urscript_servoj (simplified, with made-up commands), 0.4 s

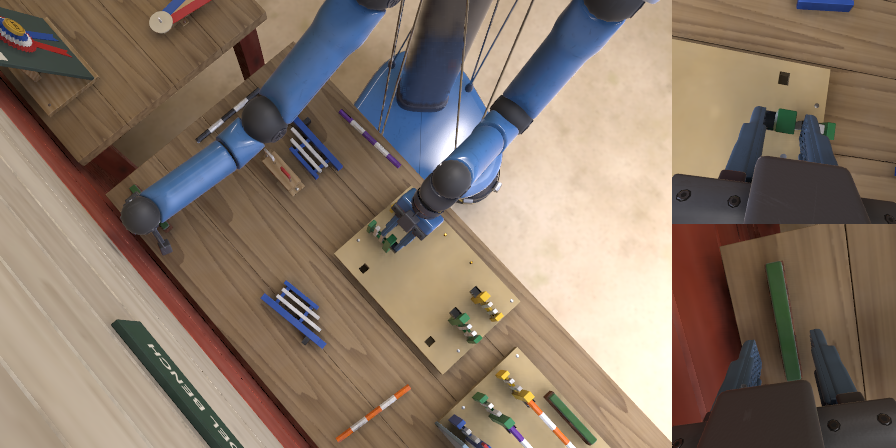R joints 46 48 52 -20 -100 86, 452 -710 81, -25 -24 -94, -70 72 0, 48. L joints -39 19 111 4 -96 -5, 499 -138 147, 40 -41 -82, -71 -70 0, 34. Torso joints 619. Base. Camera 728 -260 1506, -18 -1 -98, -5 100 0
right: servoj([0.8021, 0.8414, 0.9145, -0.3546, -1.7435, 1.5022])
right: rq_move(125)
left: servoj([-0.6735, 0.3375, 1.9370, 0.0676, -1.6684, -0.0893])
left: rq_move(163)
set_torso([0.619])
set_base([0.000, 0.000, 0.0000])

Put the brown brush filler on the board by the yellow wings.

right: servoj([0.8128, 0.8387, 0.8586, -0.3512, -1.6850, 1.5127])
left: servoj([-0.6719, 0.3424, 1.9584, 0.0685, -1.6946, -0.0888])
set_base([0.000, 0.000, 0.0002])
